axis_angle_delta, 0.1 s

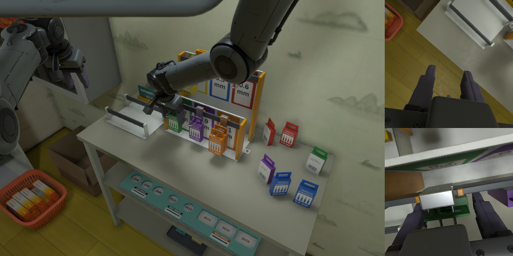R 446 -16 122, 24 -14 -96, -52 -86 0, 68. L 366 270 322, 34 0 -94, 0 -100 0, 40. Base. Camera -356 -109 753, 76 2 -65, 2 -100 -1

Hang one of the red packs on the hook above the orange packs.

right position: -0.5 0.3 0.2
left position: 0.0 0.0 0.0
base: 0.0 0.0 0.0
